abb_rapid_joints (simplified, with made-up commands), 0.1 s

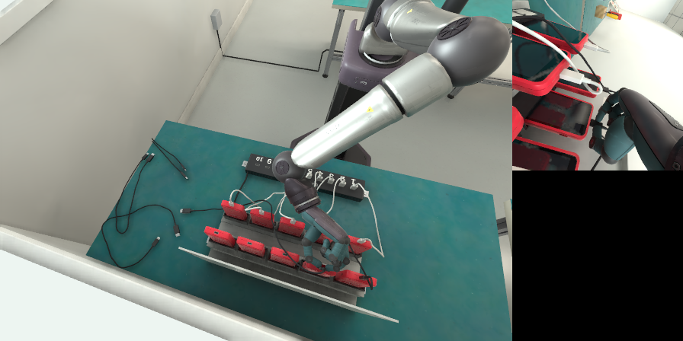R joints -8 68 -46 85 -47 -87 -19, 725 -59 201, 93 4 -36, 0 99 11, 2, tips 16 34 107, 18 57 109, 6 45 63, -10 43 56, -22 41 51. Torso joints 743. Base. Camera 790 -157 754, -42 -18 -89, -29 96 -6
MoveAbsJ [-8.3,67.7,-45.9,84.8,-47.2,-87.1,-19.3], v10, fine, tool0;
g_MoveTo 1.6;
Set_thumb [16.3,34.0,106.5];
Set_index [18.3,56.6,109.3];
Set_middle [6.3,44.6,62.9];
Set_ring [-10.2,42.6,56.1];
Set_little [-21.8,41.4,51.2];
Set_torso [742.9];
Set_base [0.0,0.0,0.0];

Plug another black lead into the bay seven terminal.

MoveAbsJ [-6.5,70.7,-47.1,81.0,-48.9,-92.8,-23.1], v200, fine, tool0;
g_MoveTo 0.0;
Set_thumb [21.1,52.5,95.4];
Set_index [23.2,36.9,92.7];
Set_middle [6.3,44.4,63.2];
Set_ring [-10.4,42.9,56.0];
Set_little [-21.4,41.4,51.0];
